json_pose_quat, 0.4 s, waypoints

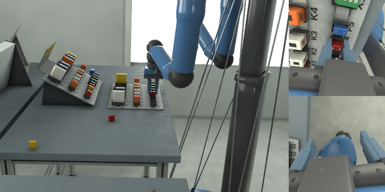R 363 -384 142, 17 -10 -98, -57 -82 -2, 94. L 355 -14 39, 0 0 -100, -84 -55 0, 23. Base. Camera -440 1363 588, 49 -80 -34, -85 -53 4
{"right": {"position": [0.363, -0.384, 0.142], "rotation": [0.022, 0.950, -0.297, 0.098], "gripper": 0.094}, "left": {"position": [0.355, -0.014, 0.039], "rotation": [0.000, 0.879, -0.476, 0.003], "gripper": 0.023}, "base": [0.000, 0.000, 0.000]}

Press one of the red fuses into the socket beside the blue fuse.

{"right": {"position": [0.364, -0.384, 0.143]}, "left": {"position": [0.355, -0.014, 0.038], "gripper": 0.036}}
